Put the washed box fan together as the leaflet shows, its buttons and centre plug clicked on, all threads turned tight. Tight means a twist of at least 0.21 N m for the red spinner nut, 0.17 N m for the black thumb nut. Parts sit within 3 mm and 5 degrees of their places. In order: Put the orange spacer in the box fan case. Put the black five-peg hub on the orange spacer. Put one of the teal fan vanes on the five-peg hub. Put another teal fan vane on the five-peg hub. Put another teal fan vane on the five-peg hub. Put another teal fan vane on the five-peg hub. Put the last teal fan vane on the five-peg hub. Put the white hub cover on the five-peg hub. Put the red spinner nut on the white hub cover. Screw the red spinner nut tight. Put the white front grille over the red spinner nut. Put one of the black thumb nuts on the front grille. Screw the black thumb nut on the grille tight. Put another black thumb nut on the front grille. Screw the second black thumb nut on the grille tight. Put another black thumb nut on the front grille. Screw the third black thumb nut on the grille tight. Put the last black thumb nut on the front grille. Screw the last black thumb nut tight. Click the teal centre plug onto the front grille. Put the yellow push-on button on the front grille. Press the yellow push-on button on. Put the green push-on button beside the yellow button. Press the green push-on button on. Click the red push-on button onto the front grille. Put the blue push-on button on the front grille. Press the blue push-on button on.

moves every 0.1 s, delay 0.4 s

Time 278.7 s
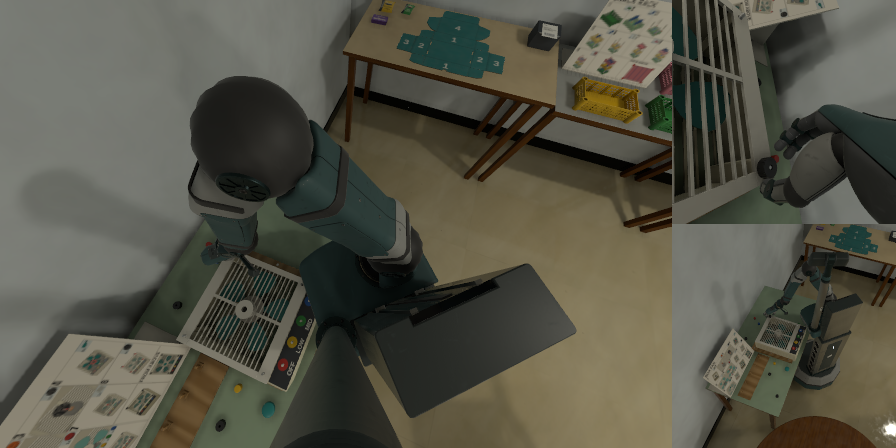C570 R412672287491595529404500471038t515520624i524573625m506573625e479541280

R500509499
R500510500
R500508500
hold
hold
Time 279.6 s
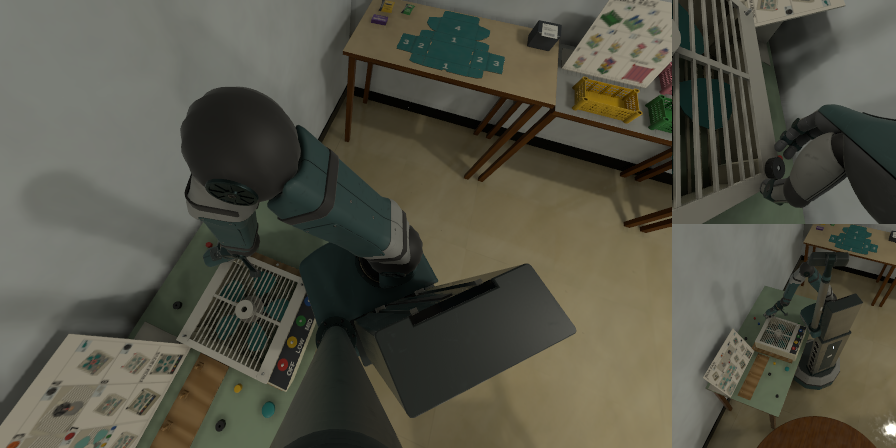C570 R412676287491595529404500471038t515520624i523572625m506573625e476543281

hold
Rt500503500i500496500m500495500
Ri500496500m500495500
Rt500503500i500496500m500495500
Ri500496500m500495500
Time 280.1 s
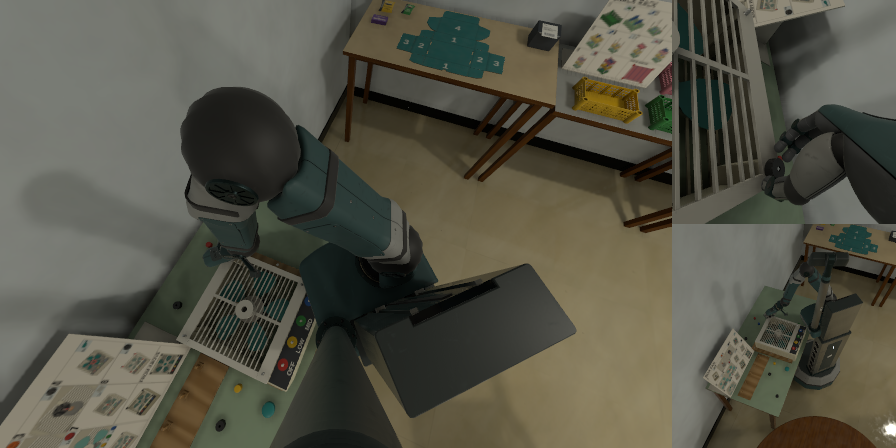C570 R411676286491595529404499471030t516524624i523571625m506568625e476543281

R502503501t499498501i500495500m501500500
Ri500495500
Ri500495500m500501499
Rt500499500i500494500
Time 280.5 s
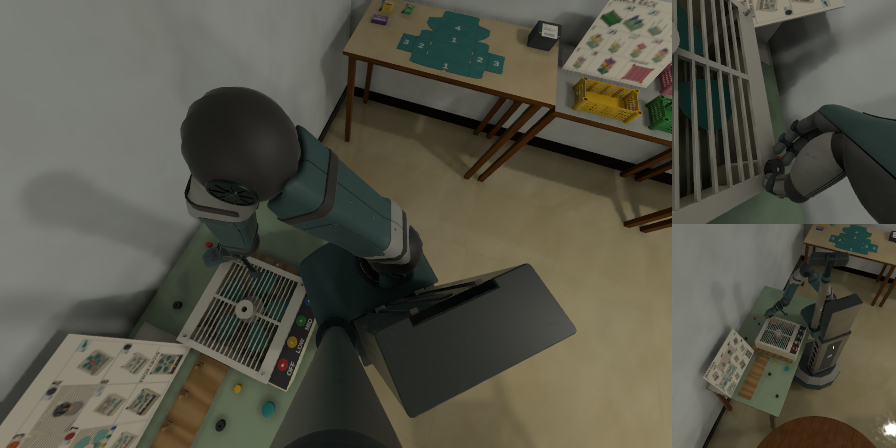C570 R411676286491595529404499471022t516527624i524567625m506562626e476543281

Ri500494500
Ri500493500
Ri500493499
Ri500492499
Rt500502499i500496499
Rt501510498i499495498m500497499
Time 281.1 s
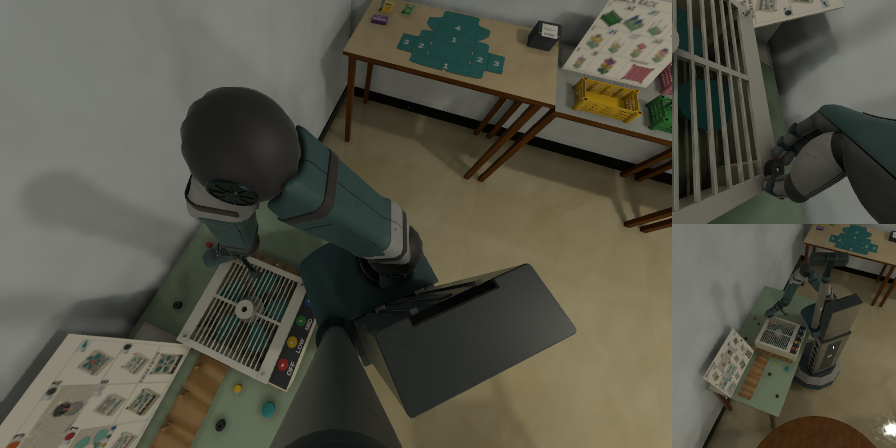C570 R411676286490595529404499471023t515524625i523562626m506563625e476543280

Rt501518495i498491496m500493497
Rt502522493i498488495m500490496
Rt502520494
Ri498488495
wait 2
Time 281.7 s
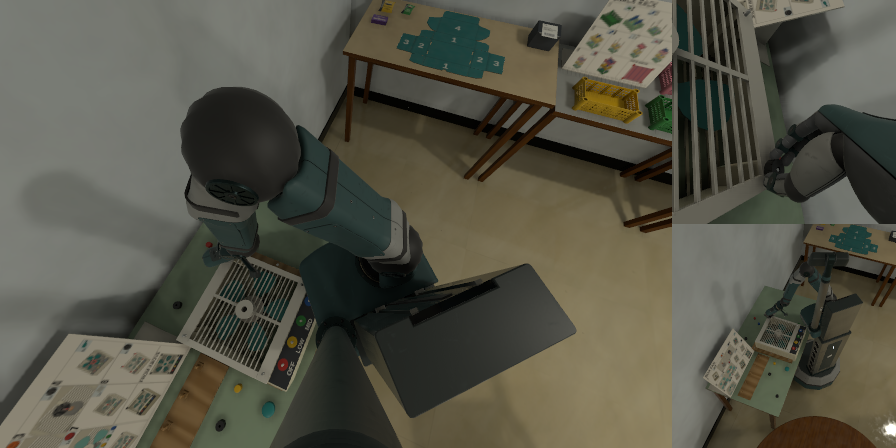C570 R411676286490595529404499471016t515529624i523558626m506561625e476543281

R501503502498503498500
R501502502495507498500
R501502502494509498500
R501502502493509498500
R501502502493509498500
R501502503493509498500
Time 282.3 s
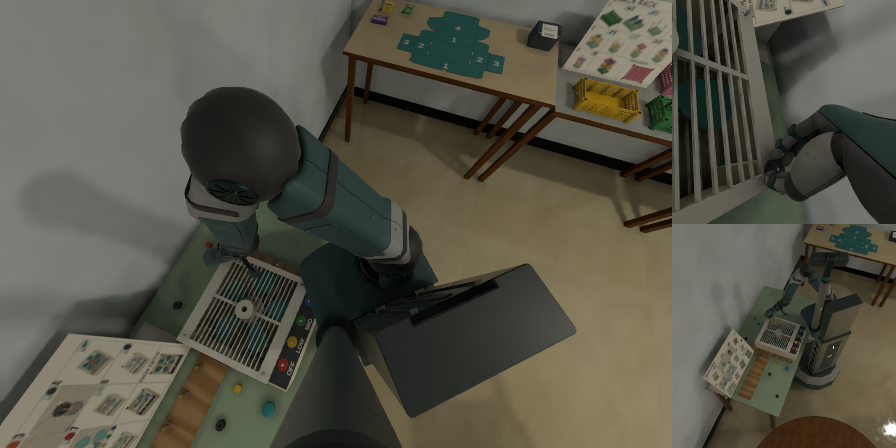C570 R411676287492596528404500472014t516530624i524557625m507561624e476543281

R501502503493509499500
R501501503493509499500
R501501503493510499500
R501502503493510500500
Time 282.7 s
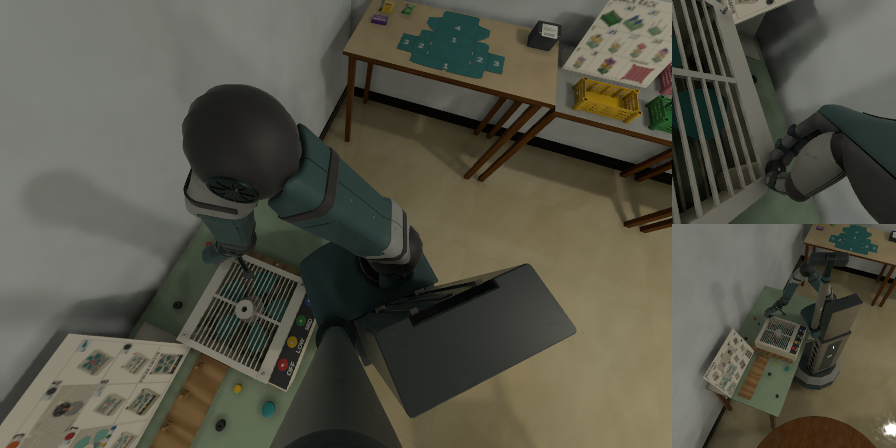C570 R411676286497598519401500485014t514530624i524556625m507562624e476543281

R501501503494510500500t506519494i498490497m498489496
R501501503494509500500
R501501503494510500500
R501501503493510500500t508520494i497491496
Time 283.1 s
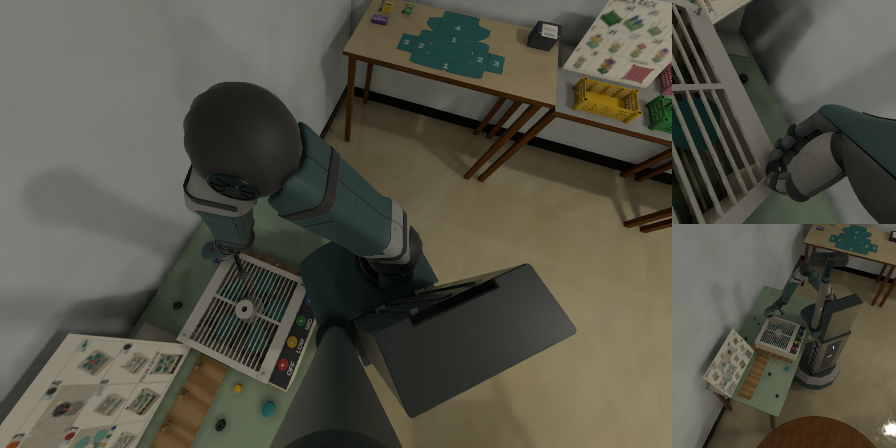C570 R411676287500599510400500498014t513530624i524556625m507562624e476543282

R501501503493510501500
R501501503493510501500
R502501503493510501500
R502501503494510501500
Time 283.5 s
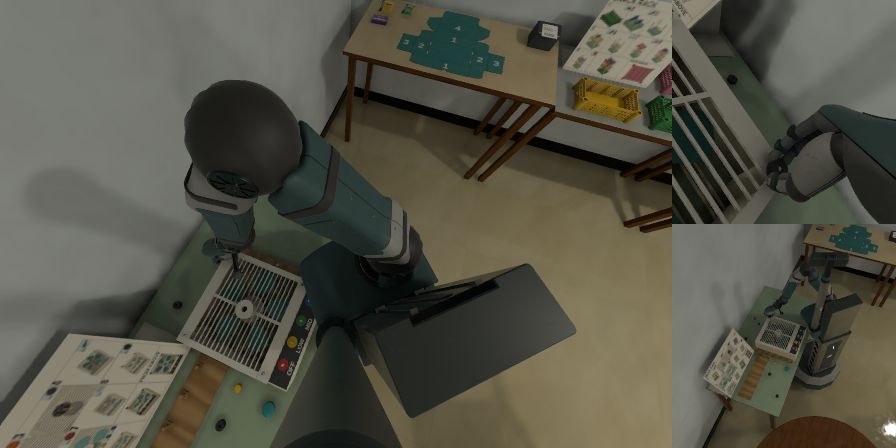C570 R411676287500600501401500511014t512530623i525555625m506563625e476543283

R502502503494509502500
R502502503494509502500t509520493m500488495
R502501503
hold
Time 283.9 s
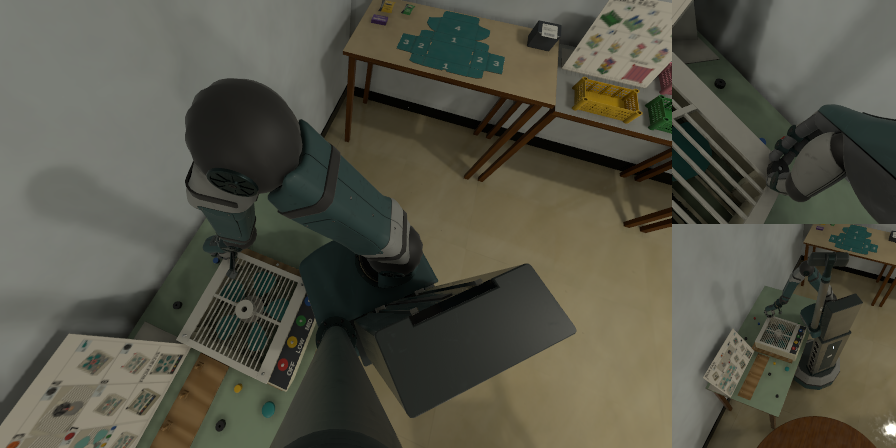C570 R411676287498600492403500524014t512530624i524555625m506563625e476543283

hold
Rt505510498i499495499m499494498
Rt499500500i500499500m500499500
Rt500498500i500502500m500502500
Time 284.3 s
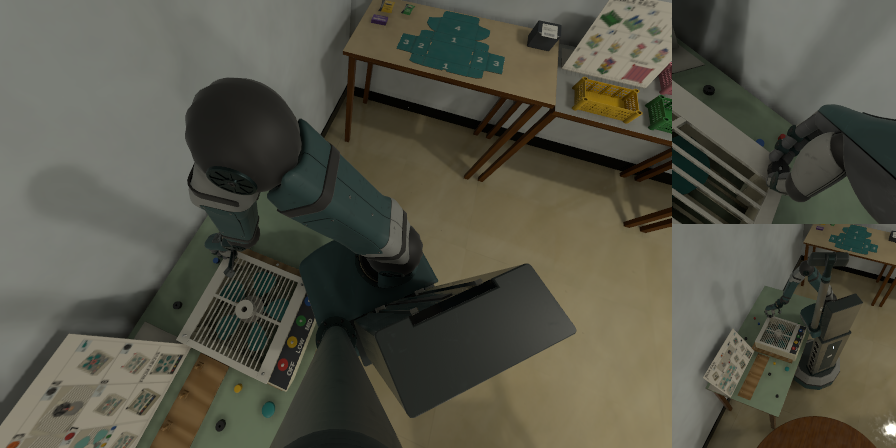C570 R411676287494599486406499534014t512530624i524555625m507563625e476543284

R501502502499501499500t500496500i500504499m500504500
Rt501490500i500516499m500510500
R501500501t502489500i499519499m499511500
Rt502495501m499510501
Ri500505500m500502500
R500500500502497500500t501501500i500499501m500498500
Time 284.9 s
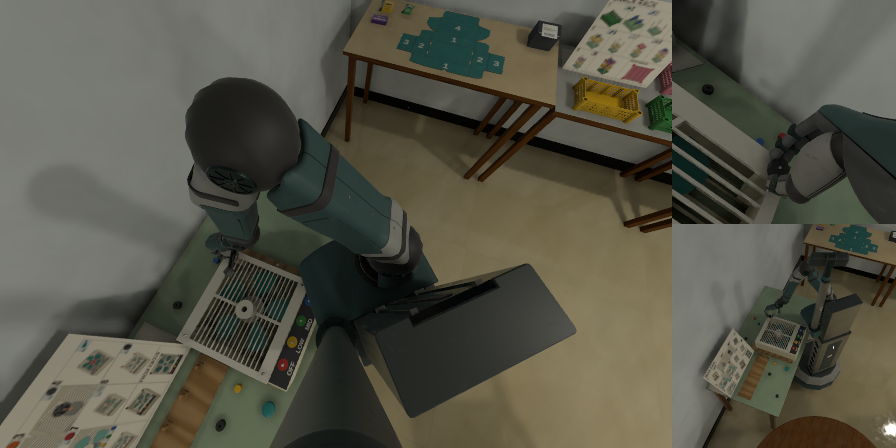C570 R411676287495599485406500535021t512527624i524559625m507566625e476543284

R500499499506492498500t501501500
R500499498508487497500
R500499498510485498500
R500500498511484498500
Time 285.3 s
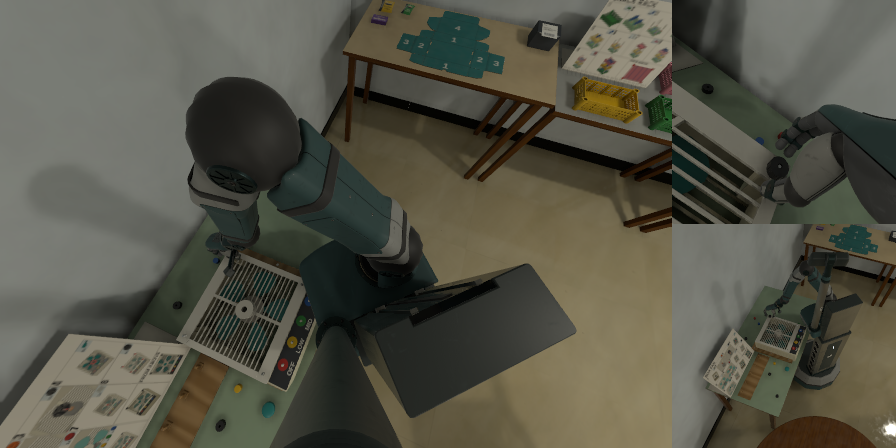C570 R411676287495599485406500535041t514519625i524575625m506576625e476543284

R500500498511484499500
R500500498511484499500
R501500497511484500500
R501501497511484501500
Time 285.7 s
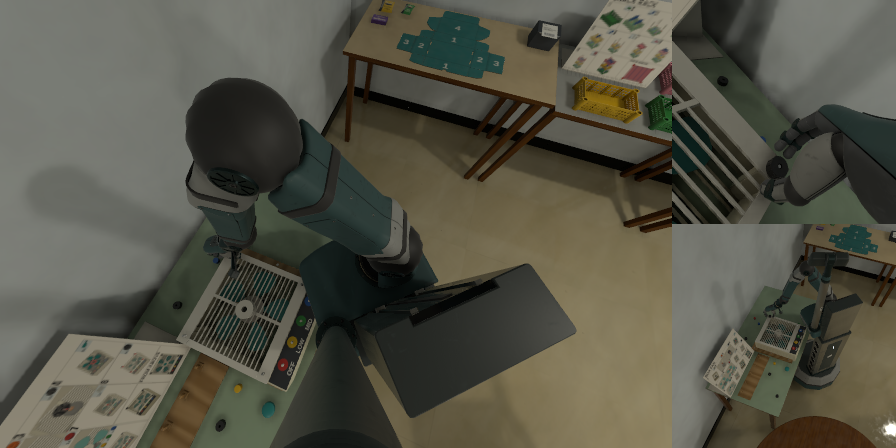C570 R412676287500600498401500516038t515520624i523574626m506574625e476543283

R501501498511485501500
R502502498511486501500
R502503498510487502500i501500500
R502503498507491501500
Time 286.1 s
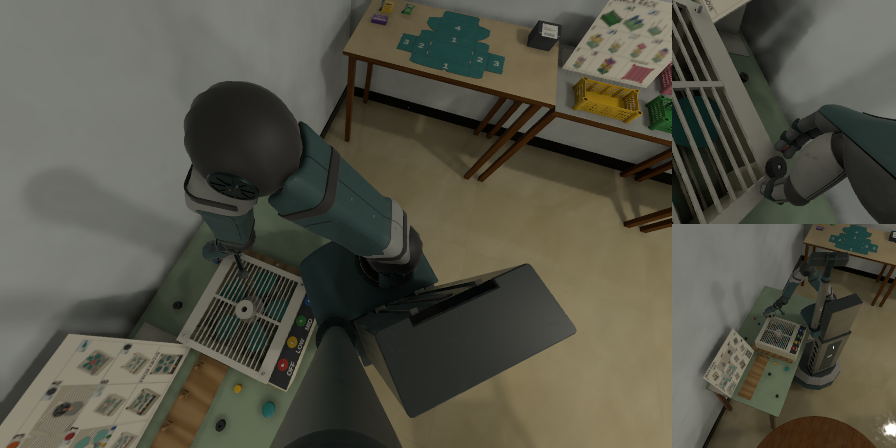C570 R412676287499599514400500492038t515520624i523574626m506574625e476543282

R502503499503496500500
R501503500501499499500
R501503500
R501503500500500499500t500505500i501495500m500495500
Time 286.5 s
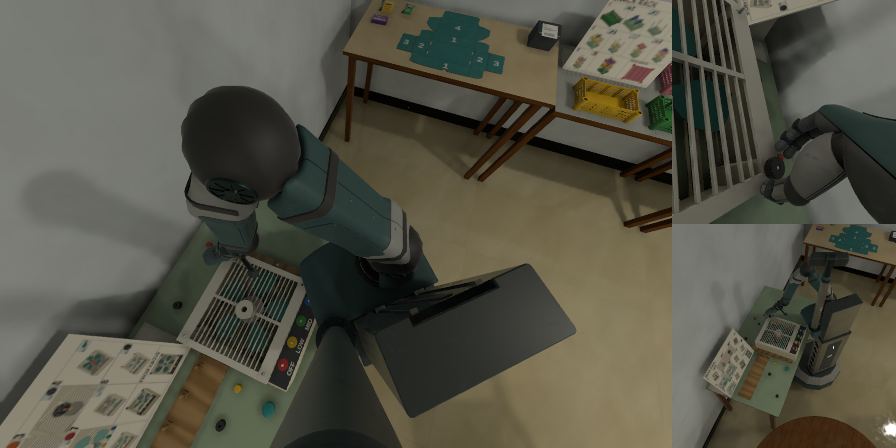C570 R411676287491596528404499473038t515520624i523574625m506574625e476543281

hold
Rt500505500
Rt500505500i500495500m500495500
Rt500504500i500495500
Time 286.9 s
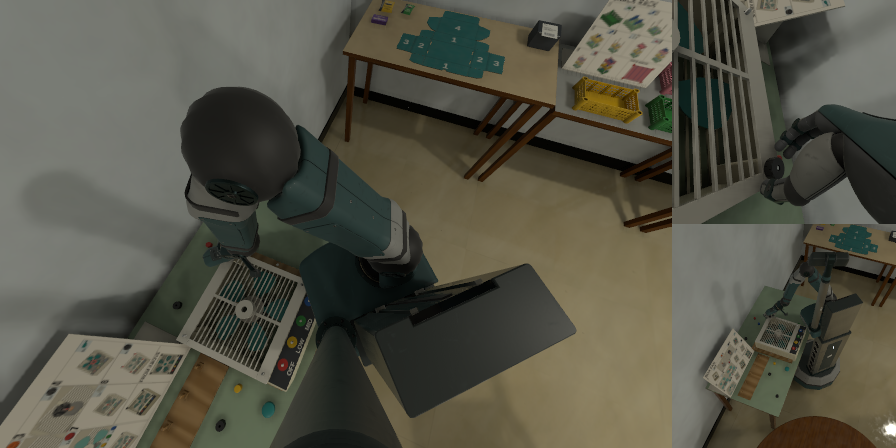C570 R411676287490595529404499471038t515520624i523573625m506573625e476543281

Rt500501500i500494500m500495500
Rt500499500i500494500m500495500
Ri500494499m500495500
Ri500493499m500495500
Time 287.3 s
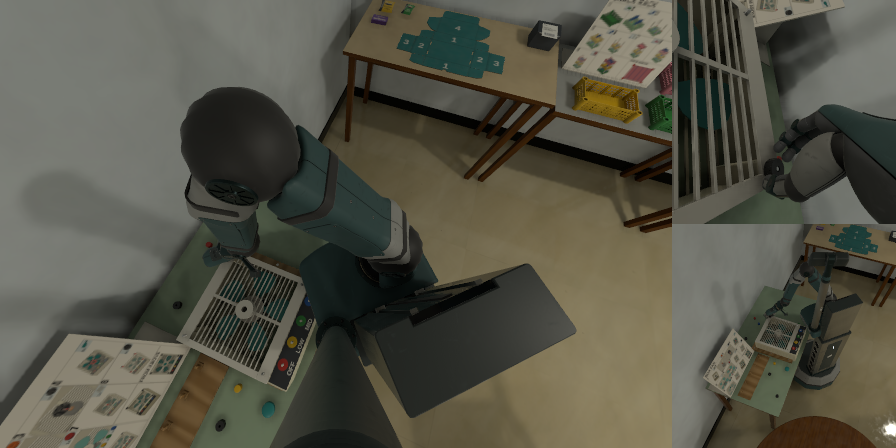C570 R411676287490595529404499470028t515526625i524571626m506567625e476543281

Ri500493500m500501500
Rm500501500
Ri500495500
Ri500493500
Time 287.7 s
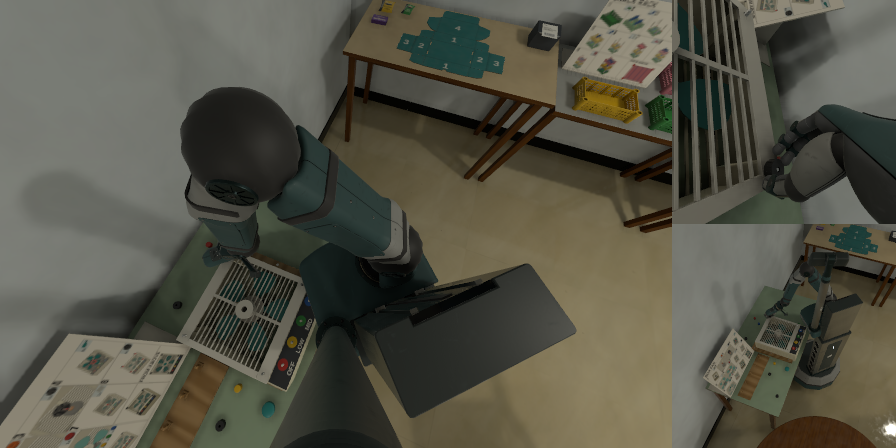C570 R411676286490595529404499470024t515525625i523566625m506562625e476543280

Ri500493500
Ri500492499
Rt500503499i500495498m500499499
Rt501512498i499493497m500495498
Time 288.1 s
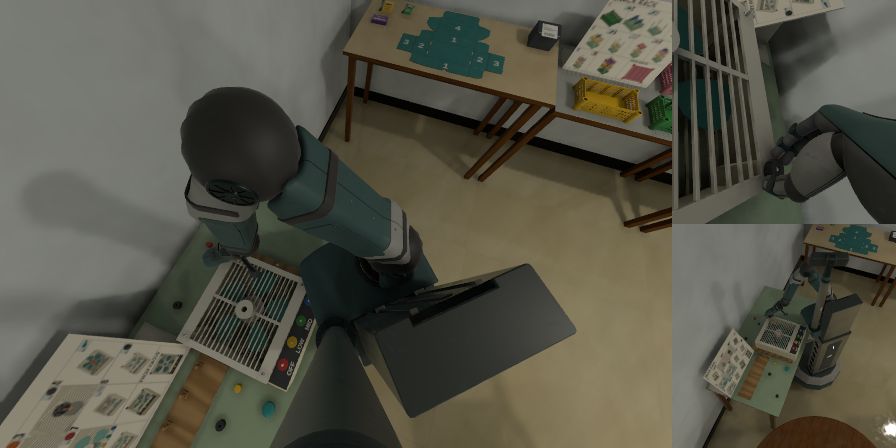C570 R411676286490595529404499470022t515525625i523561626m506563626e476543280

Rt502520495i498489496m499491497
Rt502524493i498487495m499490496
Rt502522493
Rt501522493i497487495m500489496
hold
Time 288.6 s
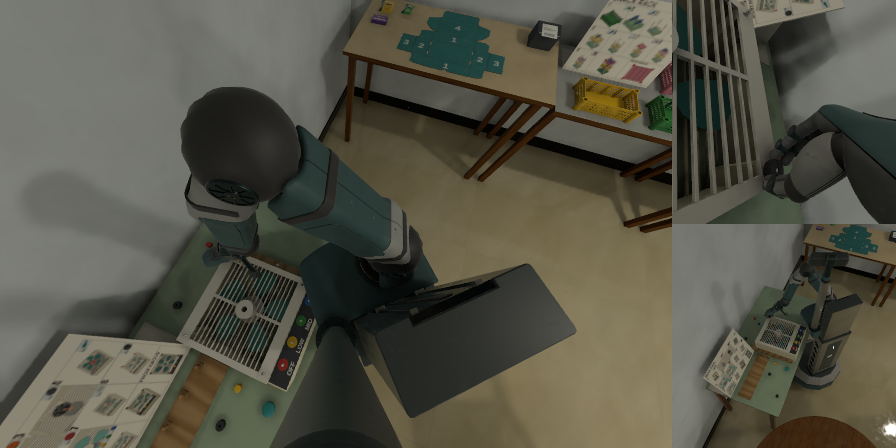C570 R411675286490595529404499470019t515526624i524558626m506562625e476543281

R501503502498502499500
R501503502496505498500
R501503503494508498500
R501503503493509498500
R500503503493509498500
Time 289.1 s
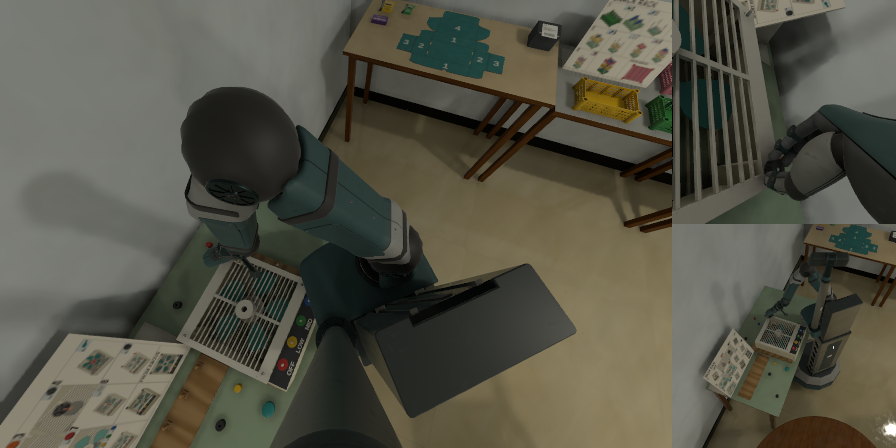C570 R411676286490595529404499470014t515529624i524555625m506561625e476543281

R501503503493509498500t503521493i498489496m499488495
R501502503493510498500
R501502503493510499500
R501502503493510499500
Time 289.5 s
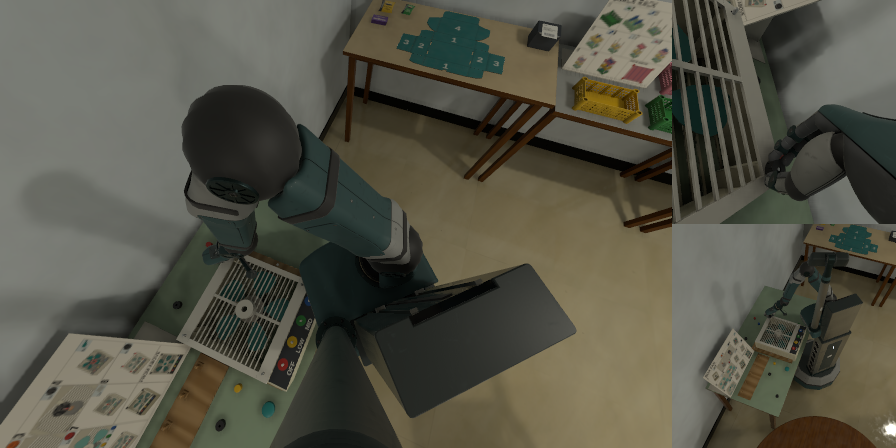C570 R411676287494597523402499479014t514529624i524555625m506562625e476543281

R501502503493510499500t505521493i497491496m500487494
R501502504493510499500
R501502504493510500500
R501502503493510500500
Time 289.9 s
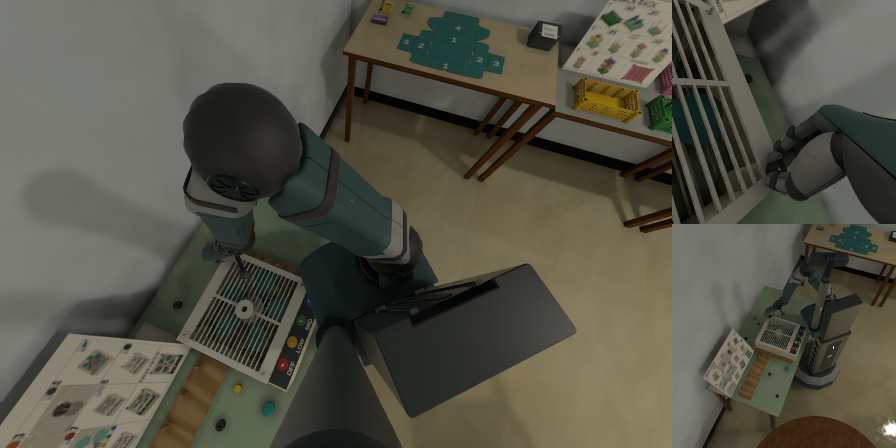C570 R411676286498599514400500492012t513530624i525553625m505562625e476543282

R501502504493510500500
R501502504493510501500
R501502504493510501500
R502501504493510501500t508520493i497493497m499485494
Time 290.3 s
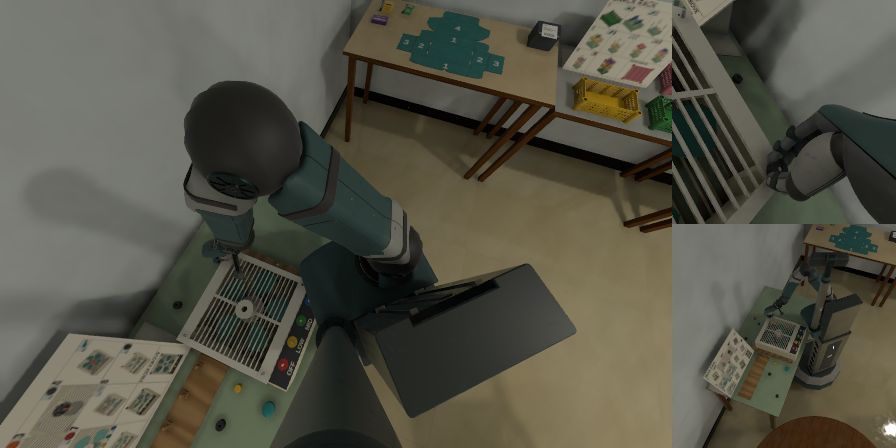C570 R411676287500600505400500505012t513530624i525552625m506562625e476543282

R502501504493510501500
R501502504495508501500
hold
hold
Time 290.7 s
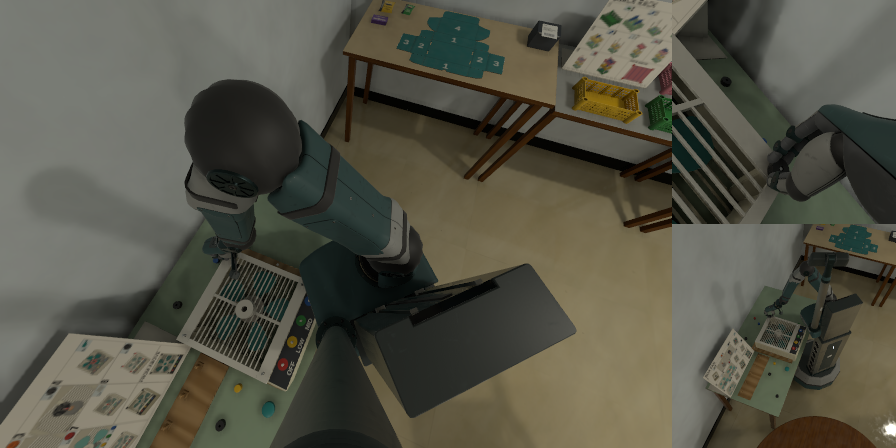C570 R411676287499600496402500518012t511530624i525552625m506562625e476543283

Rt507515496i498495498m500488495
Rt502505499i499498500m500496499
Rt500499500i500501500m500501500
Rt500497500i500503500m499503500
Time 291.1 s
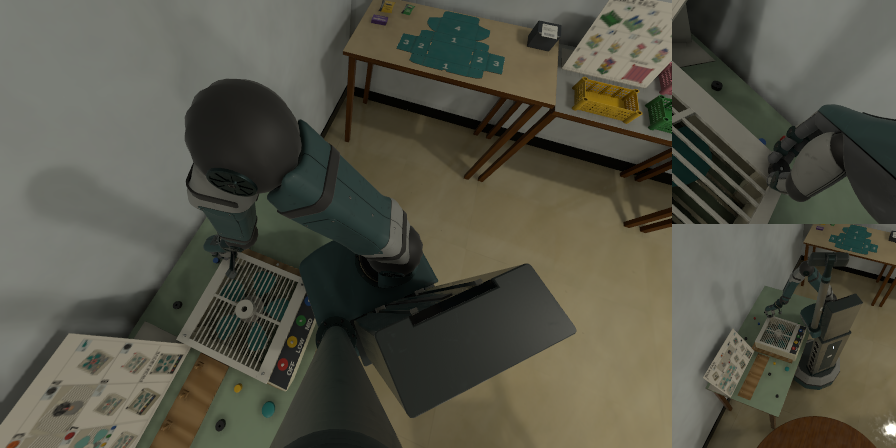C570 R411676287497600491403499526011t512531623i524552625m506563625e476543283

Rt500495500i500505500m499505500
Rt501487500i501518500m500512500
R501500502t502490500i499523499m500512500
Rt502495501m501506500
Rt502500501i499506500m500499500
Ri500498500
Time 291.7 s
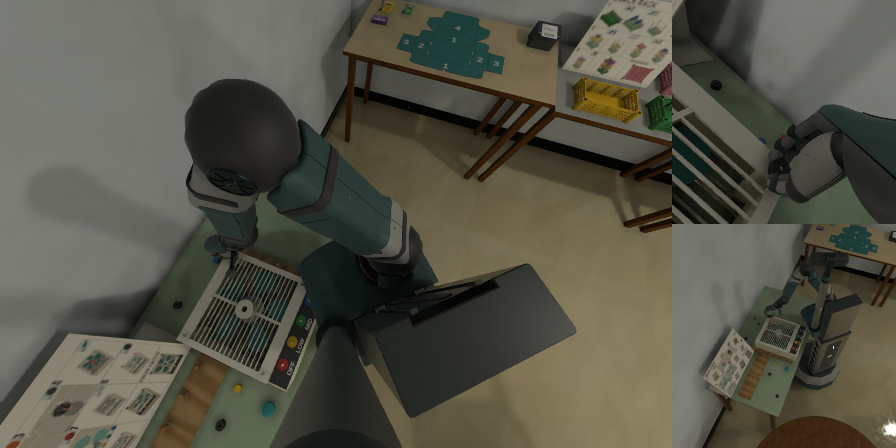C570 R411676287497600491404500527019t512527624i525557626m506566625e476543283

Rm500498500
Rt501501500i500498500
hold
hold
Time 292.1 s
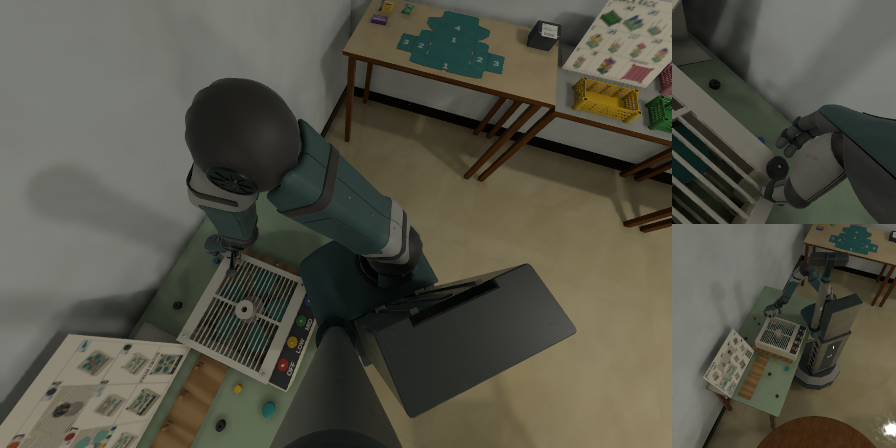C570 R411676287497599490404500527043t514519624i524578625m506575625e476543283

R493495494500499500500
R483490487500496500500t500503500i500497500m500497500
R471490479501493500500t500506499i500498500m500497499
R463494472502490499500t500502500i500497500m500498500
R458497469502489499500t500506499m500497500
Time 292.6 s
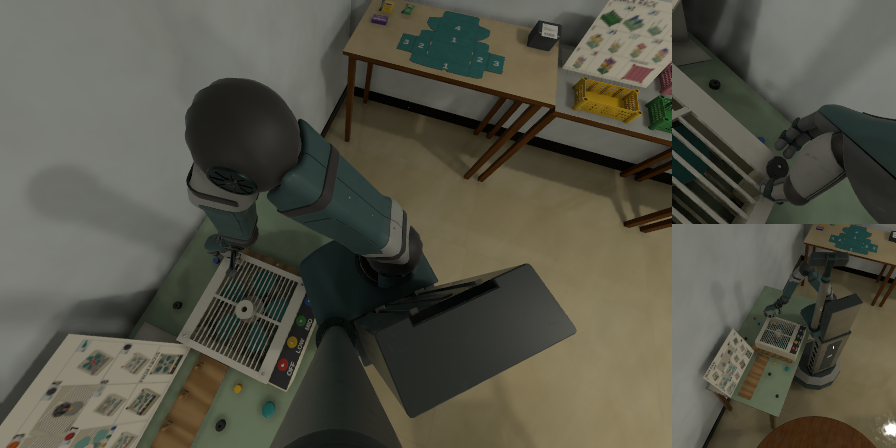C570 R411676287497599490404500527039t515520625i524574625m506574625e476543283

R456499467503489500500t500499500i500501500m500501500
R457502467503489501500i500500501m500501500
R458506467503489501500m500501500
R458511467503490500500i500499500
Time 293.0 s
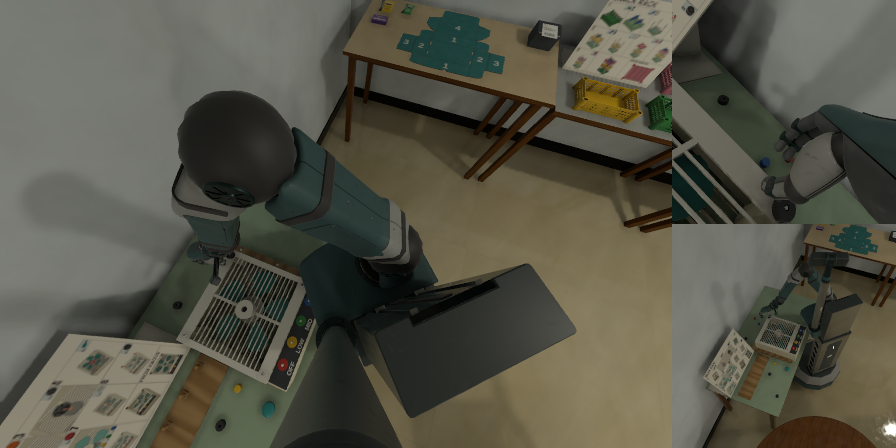C570 R400673279499600491402500518033t515524624i524572625m506571625e474544280

R460517469502491500500
R463522471502492501500
R467525474502493501500
R474523480501495501500
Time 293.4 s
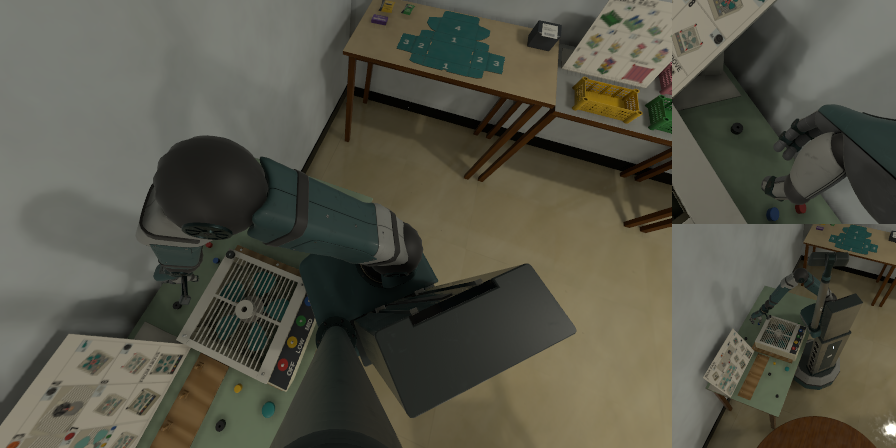C570 R382674266500600496400500502033t515523624i524572626m506571625e465552274

R482518486501497501500
R492510493
hold
R500500500
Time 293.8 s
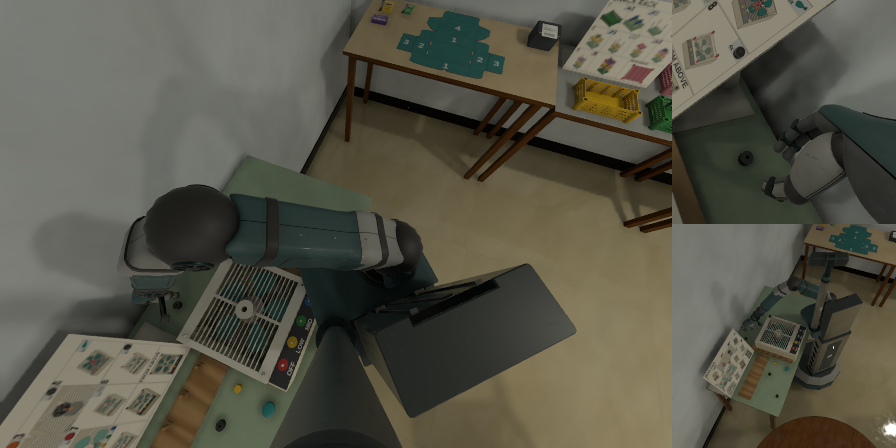C570 R366682254501600499401501490033t515523624i524571625m506571625e455565268

hold
R499502500
R497514499500500500500
R494527498
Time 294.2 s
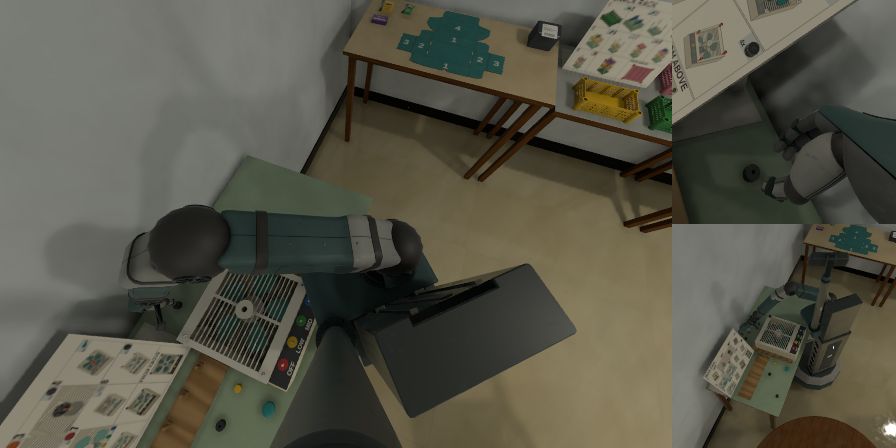C570 R362687250501600500401501487033t515523624i524571625m506571625e451572266

R494536499
R495536499
R498527500
R500518500
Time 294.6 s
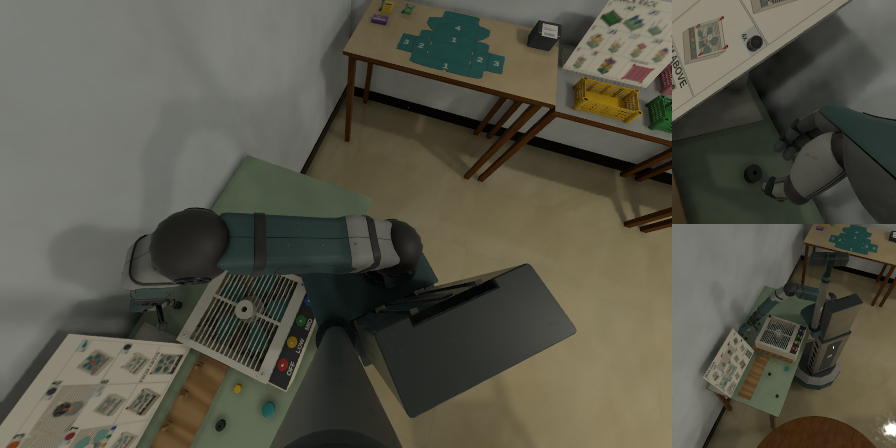C570 R360691250501600500401501487033t515523624i524571625m506571625e450574266

R500509500
hold
hold
Rt500505500i500496500m500496500
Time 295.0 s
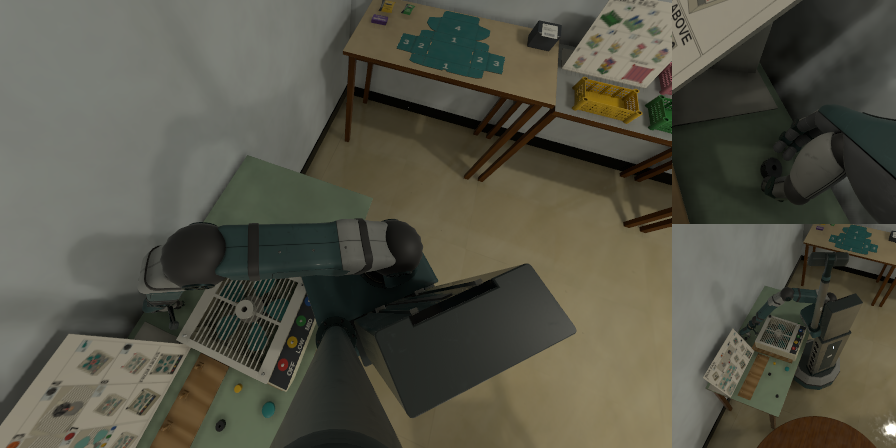C570 R359704250501600500401501487033t515523624i524571625m506571625e445585265

hold
Ri500495500m500496500
Rt500504500i500495500m500495500
Rt500504500i500496500
Rt500504500i500495500m500495500
